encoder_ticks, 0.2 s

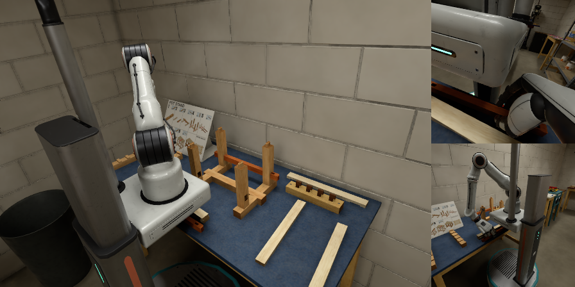R joints -58 43 127 -140 -62 59, 133 195 26, 1 -41 -91, -100 -2 0, 14, tips 22 48 176, 34 84 178, 9 84 178, -14 58 85, -30 58 76. Torso joints 588. Base. Camera -316 -684 804, 61 64 -47, 68 -72 -10
1393,2533,3493,459,1346,2722,14,22,48,176,34,84,178,9,84,178,-14,58,85,-30,58,76,588,0,0,2048

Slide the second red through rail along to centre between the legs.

1393,2520,3499,459,1339,2728,0,24,72,168,32,72,174,8,73,172,-14,58,82,-30,58,74,589,0,0,2048
